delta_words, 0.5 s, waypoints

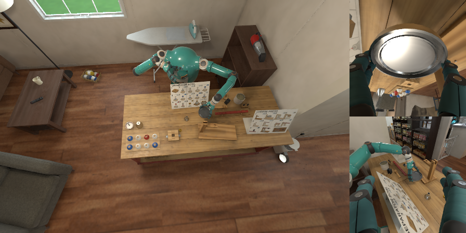R 42 1030 896, 86 29 -43, -44 -1 -90, 126, tips 0 -75 146, 12 74 147, -12 74 147. L 334 1362 685, -34 92 -19, 49 1 -87, 126, tips 0 75 145, 12 -72 147, -12 -71 147. Base. Camera 2351, 1 91 42, 100 -1 0

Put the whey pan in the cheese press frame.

R right 0 L right 76 down 53 near 125 tipnear 1 ccw 24 close 12t500483505i500514504m500516504 B500500500
